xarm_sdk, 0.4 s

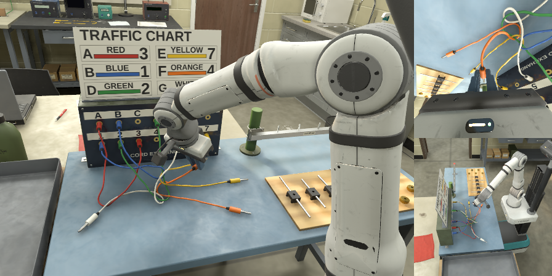R 497 134 990, 27 -37 -89, 80 59 -1, 13. Base. Camera -108 362 1464, 79 -33 -52, -34 -94 8
arm.set_servo_cartesian([497.1, 134.3, 990.2, -179.3, 27.3, 126.8])
arm.set_gripper_position(98)
base.move(0.0, 0.0, 0.0)

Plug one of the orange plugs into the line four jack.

arm.set_servo_cartesian([545.2, 161.1, 994.1, -179.5, 27.5, 154.3])
arm.set_gripper_position(0)
base.move(0.1, 0.0, 0.0)
